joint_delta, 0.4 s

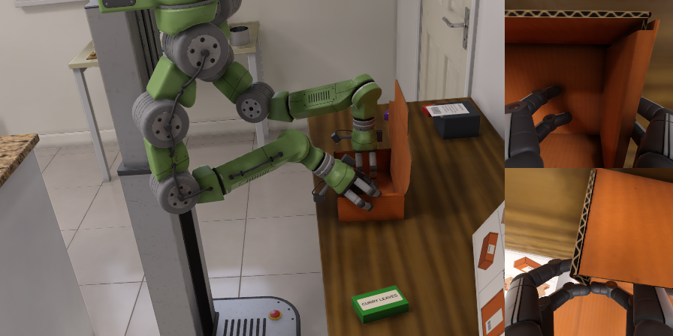R joints -28 -37 25 111 135 65 98, 454 -108 60, 77 -3 -63, -9 98 -15, 11, tips 18 -19 130, 18 9 125, -18 9 128, -18 -5 125. L joints -15 -13 43 73 135 130 56, 450 94 12, 0 -3 -100, 3 100 -3, 71, tips 19 39 139, 18 -48 143, -18 -31 131, -18 39 139. Torso joints 730. Base. Camera 294 -1319 849, -10 87 -49, 99 6 -11

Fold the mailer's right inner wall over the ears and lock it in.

R519491505511523503479517t500496500i500513504m500510502r500483505 L482500484495485477525501t500498500i500499504m500500500r500497500 B500500500
